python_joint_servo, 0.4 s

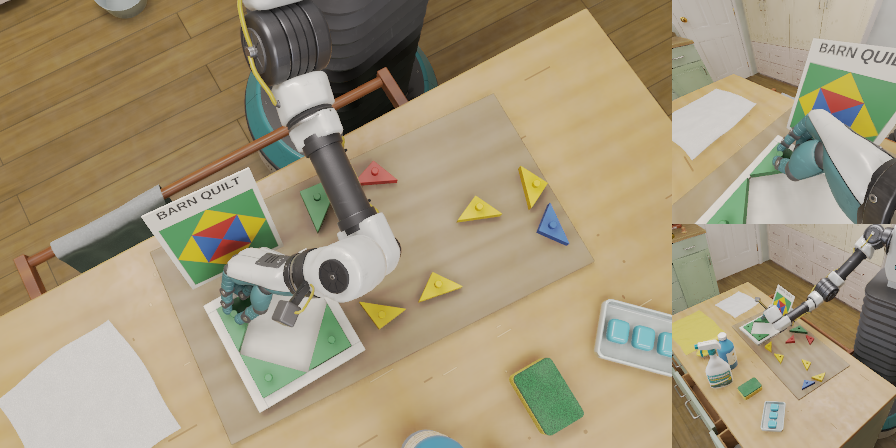R joints 36 22 40 -28 -103 167, 402 -596 927, 8 -62 -78, -99 -14 1, 2, tips 16 33 124, 16 55 126, 6 44 68, -10 41 60, -22 40 54. Torso joints 448. Base. Camera 585 -558 1850, -19 17 -97, 68 74 0
arm.servo_j([0.635, 0.391, 0.704, -0.497, -1.791, 2.919])
arm.gripper.move(0.002)
arm.move_thumb(0.016, 0.033, 0.124)
arm.move_index(0.016, 0.055, 0.126)
arm.move_middle(0.006, 0.044, 0.068)
arm.move_ring(-0.010, 0.041, 0.060)
arm.move_little(-0.022, 0.040, 0.054)
torso.move(0.448)
base.move(0.000, 0.000, 0.000)

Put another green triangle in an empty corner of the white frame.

arm.servo_j([0.633, 0.391, 0.706, -0.497, -1.791, 2.920])
arm.move_thumb(0.015, 0.031, 0.124)
arm.move_index(0.016, 0.056, 0.126)
arm.move_middle(0.006, 0.044, 0.067)
arm.move_little(-0.022, 0.040, 0.055)
